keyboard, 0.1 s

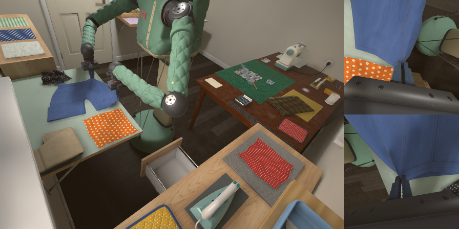R -498 813 1173, 0 100 0, -78 0 -63, 6. L -251 790 956, 0 100 0, 78 0 63, 6. Base. Camera 1663, 11 69 72, 99 -16 0

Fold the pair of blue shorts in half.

R> d6 r1 w5 x1 L> d7 r2 w5 x1
